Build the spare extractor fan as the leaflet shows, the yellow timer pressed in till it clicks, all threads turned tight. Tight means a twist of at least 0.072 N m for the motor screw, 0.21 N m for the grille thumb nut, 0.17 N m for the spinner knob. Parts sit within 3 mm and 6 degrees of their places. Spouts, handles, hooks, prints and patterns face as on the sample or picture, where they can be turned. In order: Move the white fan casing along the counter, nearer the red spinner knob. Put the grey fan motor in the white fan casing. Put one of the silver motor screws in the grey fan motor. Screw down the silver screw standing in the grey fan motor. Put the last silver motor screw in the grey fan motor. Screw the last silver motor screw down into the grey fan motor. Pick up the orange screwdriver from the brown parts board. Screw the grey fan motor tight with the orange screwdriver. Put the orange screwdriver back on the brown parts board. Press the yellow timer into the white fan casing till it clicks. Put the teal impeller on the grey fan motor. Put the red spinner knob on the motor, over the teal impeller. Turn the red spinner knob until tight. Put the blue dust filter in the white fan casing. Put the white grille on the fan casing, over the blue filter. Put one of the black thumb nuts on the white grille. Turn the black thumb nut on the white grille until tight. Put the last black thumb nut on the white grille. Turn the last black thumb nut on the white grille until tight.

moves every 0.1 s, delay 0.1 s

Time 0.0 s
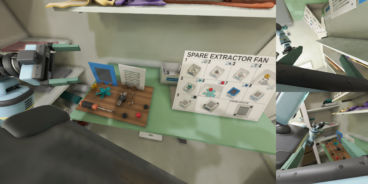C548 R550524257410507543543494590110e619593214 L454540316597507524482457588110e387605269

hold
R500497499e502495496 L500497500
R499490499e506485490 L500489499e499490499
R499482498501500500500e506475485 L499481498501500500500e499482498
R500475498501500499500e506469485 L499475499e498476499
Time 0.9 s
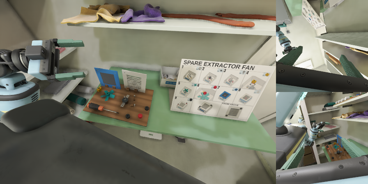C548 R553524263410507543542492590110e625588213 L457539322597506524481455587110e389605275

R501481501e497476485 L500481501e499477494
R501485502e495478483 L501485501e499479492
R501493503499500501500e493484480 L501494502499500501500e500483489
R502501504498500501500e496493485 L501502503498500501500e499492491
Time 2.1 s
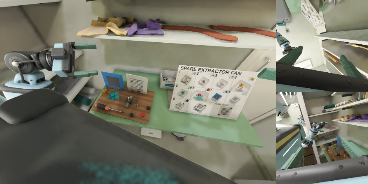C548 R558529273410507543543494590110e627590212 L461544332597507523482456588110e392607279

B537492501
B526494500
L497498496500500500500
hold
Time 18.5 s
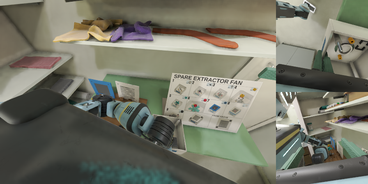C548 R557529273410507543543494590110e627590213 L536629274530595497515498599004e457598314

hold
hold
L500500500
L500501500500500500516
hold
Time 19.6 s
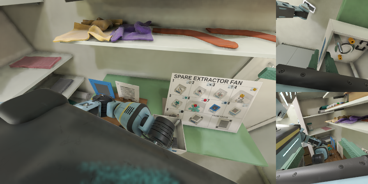C548 R557529273410507543542494590110e627590213 L537629274530595497515498599020e457599314

L497488500
L495478501
L492469502500500501508
L487467507501502502500e504479514
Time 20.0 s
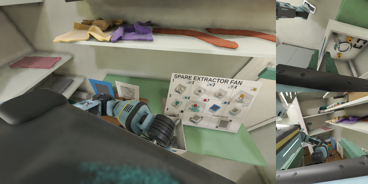C548 R557529273410507543542494590110e627590213 L534620275530595497515498599021e458595316

L481470512503505504500e498465523
L474477520504508508500e489453528
L468482526505510510500e481455525
L464487529506511511500e475457521
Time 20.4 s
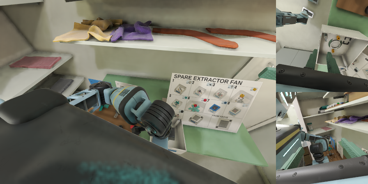C548 R557529273410507543543494590110e627590213 L523609283520598500526495596028e453578327

L462490530506512512500e473461516
L463492531506512512500e471460512
L463496531506512512500e471468508
L463499531507512512500e471478504
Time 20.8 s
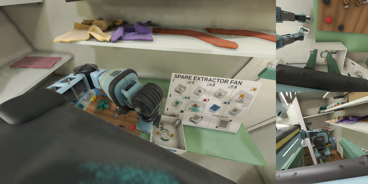C548 R558529273410507543542494590110e627590213 L509605294505600506541492591028e441561332

L463502531507512512500e472476502
L464504532506511511500e471478500
L464508532506511511500e471489498
L464511531507512512500e474489496
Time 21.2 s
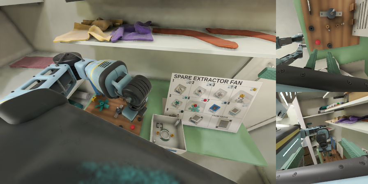C548 R557529273410507543543494590110e627590213 L490607309488598517560494580028e427553332

L464513531507512512500e476485495
L466514530506511511500e476491494
L469516527505510510500e478501495
L477511520505507507500e485501496
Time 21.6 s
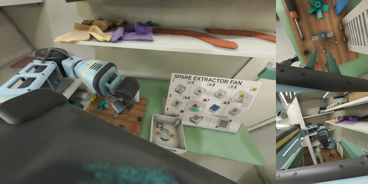C548 R557529273410507543543494590110e627590213 L475613323475593529573499568028e417550329

L486507512503504505500e491501497
L494502506
L499501501500501501500
hold
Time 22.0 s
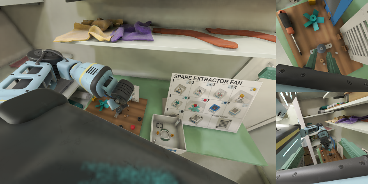C548 R558529274410507543543494590110e627590213 L471615326472591532576501565028e414551329

hold
L499503502501499499500
L498508503
L497513504500498500500
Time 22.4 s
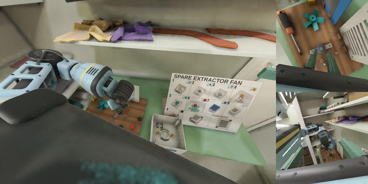C548 R558529273410507543542494590110e627590213 L471616326472591532576500565028e414551328

L497516505500497500500
L497516505
L497514503
L497512502
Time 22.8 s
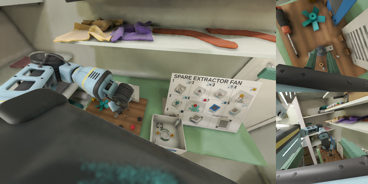C548 R558529273410507543543494590110e627590213 L469623329471590532574500567028e413555328

L498511502
L499509502
L499506502
L499503501
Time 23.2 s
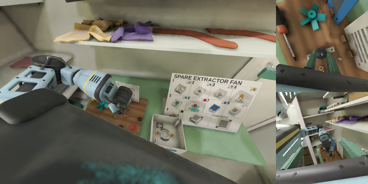C548 R558529273410507543543494590110e627590213 L469627329471590532574500567028e413557327

hold
hold
L501500500500500500472
hold
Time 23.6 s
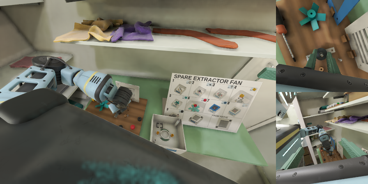C548 R558529273410507543543494590110e627590213 L468628330472590532574500567028e413557327

hold
hold
hold
hold
hold
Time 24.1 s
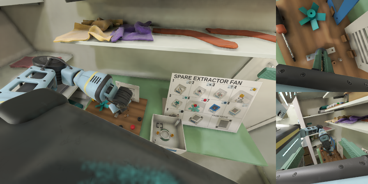C548 R558529273410507543542494590110e627590213 L469628330472590532574500567005e413557327

hold
L500495500
L500489500
L502480500
L505474499
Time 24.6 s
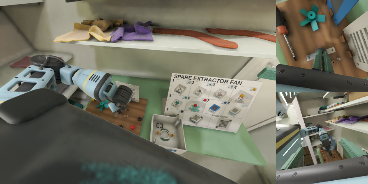C548 R558529273410507543542494590110e627590213 L469623329472591532574500567005e412555328

L515471498
L522473496
L521479496e522487508
L515487498e517485506
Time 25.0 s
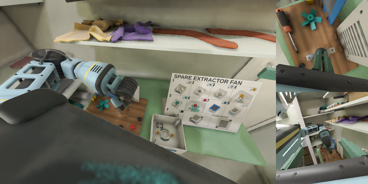C548 R558529273410507543542494590110e627590213 L476612328472591532574500567005e419549330

L507494499e508490503
hold
hold
hold
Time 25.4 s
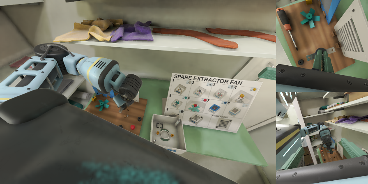C548 R558529273410507543543494590110e627590213 L478610328472591532574500567005e422547331

B499500500
B490500499
B475500498
B462501498
B456501498
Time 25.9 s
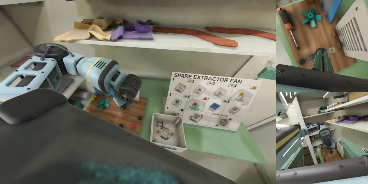C548 R557529273410507543542495590110e625590209 L478611327471591531574500568005e420546327

B460501498
B472501498
hold
hold
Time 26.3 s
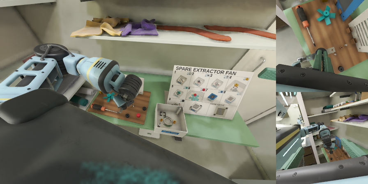C548 R558529273410507543543494590110e628590214 L479610328472590532574499567005e422547332

L502501504
hold
hold
hold
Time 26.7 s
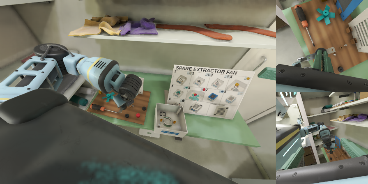C548 R558529273410507543542494590110e627590213 L478610328472591532574500567005e422547331

hold
hold
hold
hold
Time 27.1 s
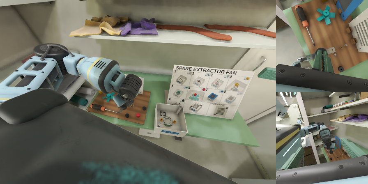C548 R557529273410507543542494590110e627590213 L478610328472591532574500567005e422547331

R502507499498500500460 L504497499500503500500
R505516499496499499460 L511495498500506500500
R510529499493498499460 L520491497500511500500
R514541498490498499460 L526488496500515500500
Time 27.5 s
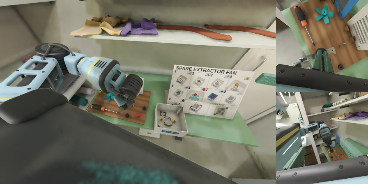C548 R560536273409510541541499591080e626593208 L483608327475591534580500560005e426545332

R515548498489498498460 L530486494500518500500
R514550498489499498460 L532486494500519500500
R512552499491502499460 L533488494500519499500
R510552500494505499463 L532491494500519499500
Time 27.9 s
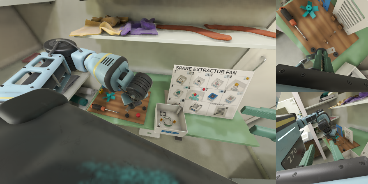C548 R565555273409517538540512591030e621600194 L495603325484590539592500539005e436542333

R509551500495506499500e478519468 L532492494500519500500
R509552501496507500500 L532494494500519500500
R508552503497509500500 L532497494500519499500
R506551505498511499500 L532499493500519499500
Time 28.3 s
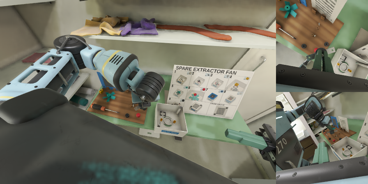C548 R570579273413520546549518585000e610609180 L509600323496590542599500510005e445540333

R504550509499513498500 L532500492500519500500
R503549514500514497500 L532502493500518500500
R500543521502514496500 L532504493500518499500
R495536528503514494500 L532506493499519499500
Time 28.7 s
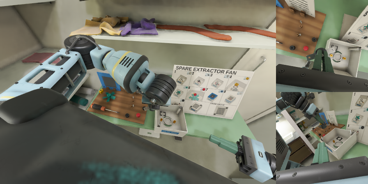C548 R571601278425523562565517574000e598615173 L524600320508590542598500482005e454541333

R490527535504512492500e478517513 L532508493500519500500e517501497
R488517538506510491500 L531509492500519500500e518502497
R490509530505507492500 L531511492500519499500e516505497
R493505519503505495500 L530514492500518499500
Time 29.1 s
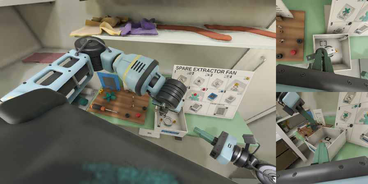C548 R566612294440526576579502562000e590621179 L540605316521591537587500451005e462542331

R497501509 L523518494500514499500
L514523496500509500500
L507522498
L502517499
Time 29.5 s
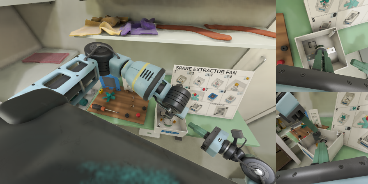C548 R566612296442526577580500560000e588622181 L547613315526591534579501438005e467548330

L500509500
hold
hold
hold
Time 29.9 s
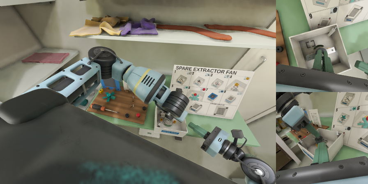C548 R566612296442526577580500560000e588622181 L547616315526591534579500439005e467549330

L499503500
L500508500500500499500
L501515500501500499500
L501519500
L501517499501500499500
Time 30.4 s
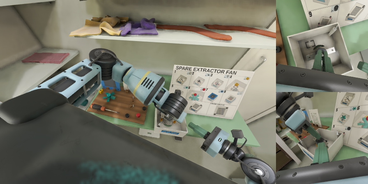C548 R566612296442526577580500560000e588622181 L547621315526590534579500439005e468553329

L500513500
L500510500
L500508500
L500505499
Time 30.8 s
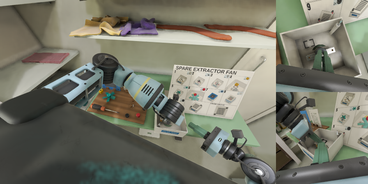C548 R566612296442526577580500560000e588622181 L548627315527590535579500439005e468556329

L500503499
L500502500
hold
hold
L500500500500500500510
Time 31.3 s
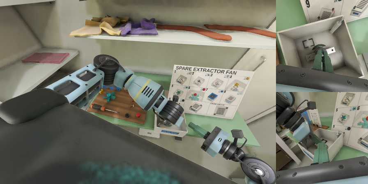C548 R566612296442526577580500560000e588622181 L548628315527590535579500439005e468557329

L500498500500500500509
L500491501
L499483501500500500505
L495475504499499500500
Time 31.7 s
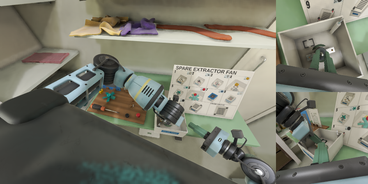C548 R566612296442526577580500560000e588622181 L547626315527590535579500439014e468554329

L490469509498497501500
R500500501500500499500 L479473518495495503500
L468481526493493504500
L462488532492491504500
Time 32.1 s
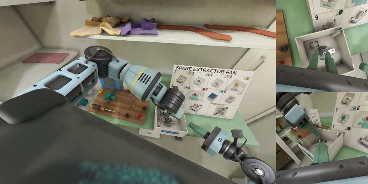C548 R566612296442526577580500560000e588622181 L540614320523592532582499443020e457547332

L460492533492490504500
L459496533491490504500
L460500533491491504500
L460506533491491504500
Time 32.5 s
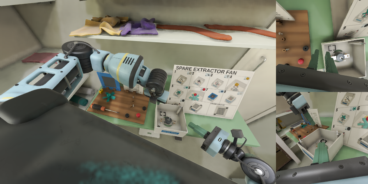C548 R566612296442526577580500560000e589622181 L522611334514597522590497456020e439545333

L460511533492491505500
L461515532492491505500
L462517531492491504500e479505496
L464520528492491504500e483506497
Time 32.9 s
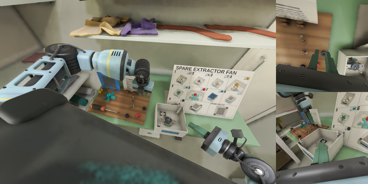C548 R566612296442526577580500560000e589622181 L505616348505599510595498469020e426548332

L468520526493492504500
L477517519495494503500
L486508512498497501500
L493505505499499501500
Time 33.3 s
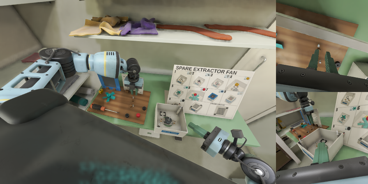C548 R566612296442526577580500560000e589622181 L492624358501600500598499480020e422551331

hold
hold
hold
R499502500 L500503500
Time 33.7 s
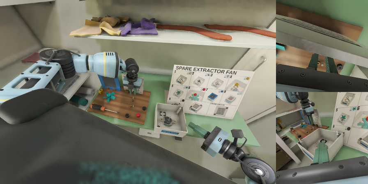C548 R566612296442526577580500560000e589622181 L491624359500600500598500480020e422551331

R498505501 L500507500
R498510502 L500513500
R498512503 L500516500
R498511502 L500516500
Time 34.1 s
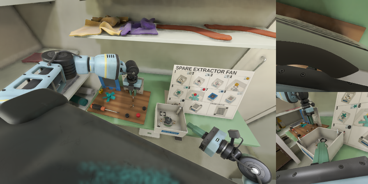C548 R565616297442526577580500560000e587622181 L491629359500600500598500480020e423554331

R498508501 L500513500
R499506500 L500510499
R500505500 L500506500500500500480
R500504500
